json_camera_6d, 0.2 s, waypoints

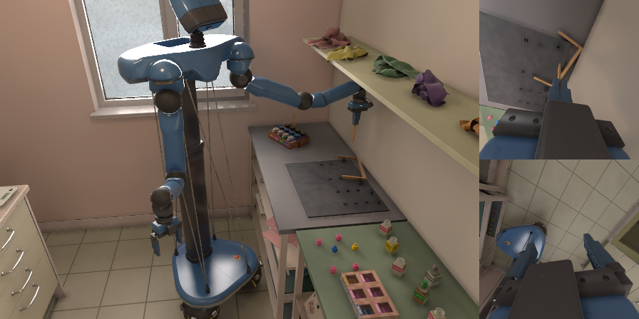R -281 340 1374, 2 90 44, -70 33 -63, 94. L 646 -208 1945, 2 87 50, 97 -13 19, 3. Base. Camera 1947, -2 -87 -50
{"right": {"position": [-0.281, 0.340, 1.374], "rotation": [0.714, 0.292, -0.637, -0.700, 0.327, -0.635], "gripper": 0.094}, "left": {"position": [0.646, -0.208, 1.945], "rotation": [-0.224, -0.481, 0.847, 0.974, -0.125, 0.187], "gripper": 0.003}, "base": [0.000, 0.000, 0.000]}

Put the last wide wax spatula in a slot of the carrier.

{"right": {"position": [-0.281, 0.340, 1.374], "rotation": [0.714, 0.292, -0.637, -0.700, 0.327, -0.635], "gripper": 0.094}, "left": {"position": [0.633, -0.224, 1.994], "rotation": [-0.270, -0.474, 0.838, 0.963, -0.147, 0.226], "gripper": 0.000}, "base": [0.000, 0.000, 0.000]}
